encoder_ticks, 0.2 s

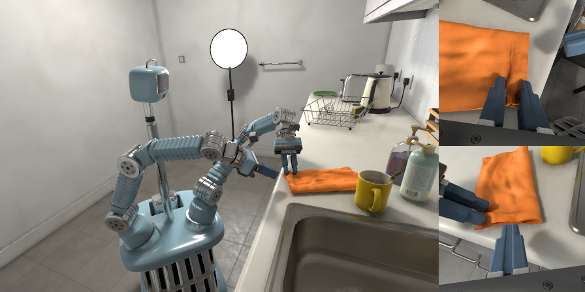R joints -60 39 -10 59 20 45 150, 445 330 954, 26 81 -53, 95 -31 0, 0. L joints 120 35 136 89 -28 73 155, 414 422 925, 67 -33 -67, -44 -90 0, 20. Torso joints 253. Camera 1012 -49 1350, -87 30 -39, 36 93 -7
1366,2495,1931,2715,2272,2557,3749,0,3419,2451,3591,3060,1728,2879,3809,20,253

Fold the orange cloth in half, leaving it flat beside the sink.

1366,2495,1931,2715,2272,2557,3749,0,3416,2442,3593,3036,1731,2895,3806,20,253
